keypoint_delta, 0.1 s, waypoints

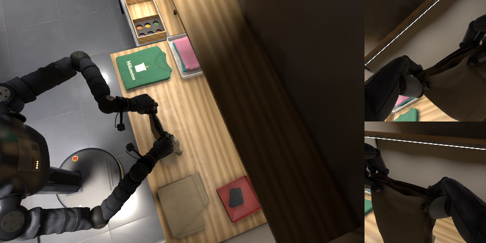R -16 971 253, 5 75 66, 86 -38 35, 0, tips 14 44 122, 22 56 125, 3 57 125, -12 51 121, -27 53 109. L -71 943 358, 34 94 6, -89 35 -30, 0, tips 18 -42 123, 20 -58 126, 3 -53 125, -13 -49 122, -27 -51 109. Base. Camera 2136, 7 95 32, 100 -7 0

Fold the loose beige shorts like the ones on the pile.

R513480488510495507511495504t507534479i497478490m501488495r500500500l500500500 L525472492499499506500499503t504464478i499526487m501509495r500500500l499498500 B500500500
